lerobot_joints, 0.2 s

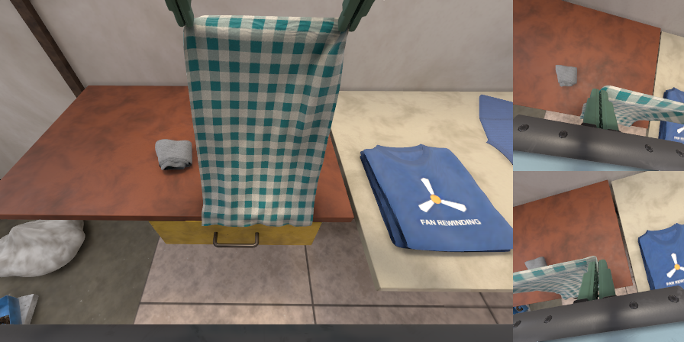R joints 146 31 -94 93 -89 87 -117, 570 -140 1226, 51 0 -86, -1 -100 -1, 4. L joints 138 25 -83 89 85 -95 62, 574 109 1232, 50 0 -86, -1 -100 0, 1. Torso joints 436. Base. Head 0 50. Camera 175 0 1343, 64 0 -77, 0 -100 0
{"right_j1.pos": 146.0, "right_j2.pos": 30.9, "right_j3.pos": -94.1, "right_j4.pos": 93.1, "right_j5.pos": -88.6, "right_j6.pos": 86.8, "right_j7.pos": -117.2, "right_grip.pos": 3, "left_j1.pos": 138.3, "left_j2.pos": 25.4, "left_j3.pos": -82.7, "left_j4.pos": 88.6, "left_j5.pos": 85.2, "left_j6.pos": -94.7, "left_j7.pos": 62.2, "left_grip.pos": 1, "t1.pos": 436.2, "forward.pos": 0.0, "left.pos": 0.0, "turn_left.pos": 0.0, "pan.pos": 0.0, "tilt.pos": 50.0}

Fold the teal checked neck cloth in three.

{"right_j1.pos": 147.8, "right_j2.pos": 30.9, "right_j3.pos": -93.0, "right_j4.pos": 93.2, "right_j5.pos": -86.4, "right_j6.pos": 89.8, "right_j7.pos": -117.0, "right_grip.pos": 5, "left_j1.pos": 139.8, "left_j2.pos": 25.7, "left_j3.pos": -81.3, "left_j4.pos": 89.2, "left_j5.pos": 87.2, "left_j6.pos": -97.2, "left_j7.pos": 62.6, "left_grip.pos": 1, "t1.pos": 436.2, "forward.pos": 0.0, "left.pos": 0.0, "turn_left.pos": 0.0, "pan.pos": 0.0, "tilt.pos": 50.0}
